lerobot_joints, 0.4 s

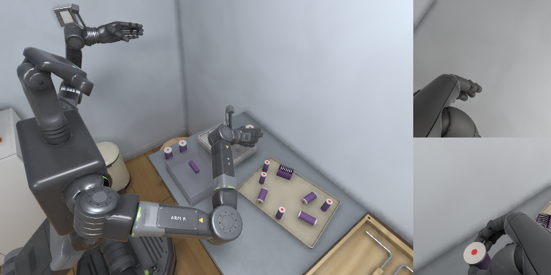R joints 75 35 -65 97 18 -68 129, 689 -130 148, 61 54 -58, 66 -75 0, 30, tips 15 24 124, 24 69 126, 6 69 125, -10 43 56, -22 42 51. L joints 41 66 28 125 76 -72 101, 438 344 471, 62 -78 -12, -79 -62 -4, 96, tips 15 12 123, 21 -106 124, 4 -106 125, -13 -107 122, -28 -104 102. Torso joints 189. Base. Camera 118 -588 823, 42 56 -71, 80 -59 0
{"right_j1.pos": 74.6, "right_j2.pos": 35.5, "right_j3.pos": -65.4, "right_j4.pos": 97.3, "right_j5.pos": 18.1, "right_j6.pos": -67.8, "right_j7.pos": 129.3, "right_grip.pos": 31, "right_thumb_x.pos": 15.3, "right_thumb_y.pos": 24.0, "right_thumb_z.pos": 124.0, "right_index_x.pos": 23.6, "right_index_y.pos": 69.0, "right_index_z.pos": 125.5, "right_middle_x.pos": 6.4, "right_middle_y.pos": 68.8, "right_middle_z.pos": 124.9, "right_ring_x.pos": -10.4, "right_ring_y.pos": 42.5, "right_ring_z.pos": 55.7, "right_little_x.pos": -22.0, "right_little_y.pos": 41.8, "right_little_z.pos": 50.8, "left_j1.pos": 41.4, "left_j2.pos": 66.2, "left_j3.pos": 28.0, "left_j4.pos": 125.2, "left_j5.pos": 76.1, "left_j6.pos": -71.7, "left_j7.pos": 101.2, "left_grip.pos": 100, "left_thumb_x.pos": 15.1, "left_thumb_y.pos": 12.0, "left_thumb_z.pos": 123.1, "left_index_x.pos": 21.1, "left_index_y.pos": -105.7, "left_index_z.pos": 124.2, "left_middle_x.pos": 4.0, "left_middle_y.pos": -106.2, "left_middle_z.pos": 125.3, "left_ring_x.pos": -12.6, "left_ring_y.pos": -106.9, "left_ring_z.pos": 121.5, "left_little_x.pos": -28.2, "left_little_y.pos": -104.4, "left_little_z.pos": 102.2, "t1.pos": 189.1, "forward.pos": 0.0, "left.pos": 0.0, "turn_left.pos": 0.0}

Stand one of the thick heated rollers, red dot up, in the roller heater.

{"right_j1.pos": 74.5, "right_j2.pos": 34.8, "right_j3.pos": -65.5, "right_j4.pos": 97.1, "right_j5.pos": 18.1, "right_j6.pos": -68.0, "right_j7.pos": 129.2, "right_grip.pos": 16, "right_thumb_x.pos": 16.3, "right_thumb_y.pos": 34.6, "right_thumb_z.pos": 121.8, "right_index_x.pos": 22.9, "right_index_y.pos": 63.3, "right_index_z.pos": 124.0, "right_middle_x.pos": 6.4, "right_middle_y.pos": 64.6, "right_middle_z.pos": 123.5, "right_ring_x.pos": -10.3, "right_ring_y.pos": 42.4, "right_ring_z.pos": 55.7, "right_little_x.pos": -21.5, "right_little_y.pos": 41.4, "right_little_z.pos": 51.6, "left_j1.pos": 41.5, "left_j2.pos": 66.3, "left_j3.pos": 28.0, "left_j4.pos": 125.2, "left_j5.pos": 76.1, "left_j6.pos": -71.7, "left_j7.pos": 101.3, "left_grip.pos": 100, "left_thumb_x.pos": 15.0, "left_thumb_y.pos": 11.9, "left_thumb_z.pos": 123.1, "left_index_x.pos": 21.1, "left_index_y.pos": -105.6, "left_index_z.pos": 124.2, "left_middle_x.pos": 4.0, "left_middle_y.pos": -106.2, "left_middle_z.pos": 125.3, "left_ring_x.pos": -12.6, "left_ring_y.pos": -106.9, "left_ring_z.pos": 121.5, "left_little_x.pos": -28.2, "left_little_y.pos": -104.4, "left_little_z.pos": 102.2, "t1.pos": 188.9, "forward.pos": -0.1, "left.pos": -0.1, "turn_left.pos": 0.0}
